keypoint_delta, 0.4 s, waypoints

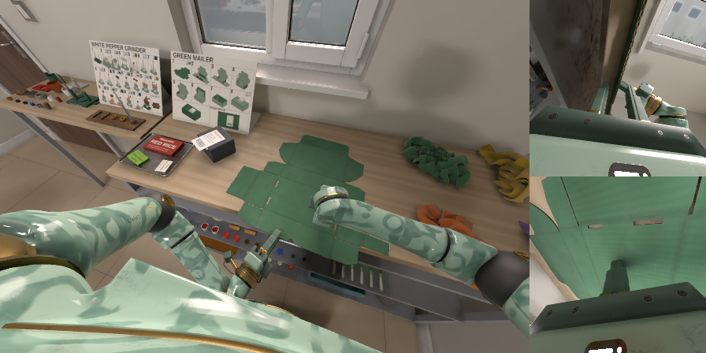R 187 545 306, 16 86 48, -27 51 -82, 0. L 37 559 208, 61 -1 79, -1 -100 0, 30. Base. Head 17 52. Camera 563, 0 78 62, 100 0 0

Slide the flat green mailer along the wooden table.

R499504494499501500497505492 L500500500 B500500500 E499500
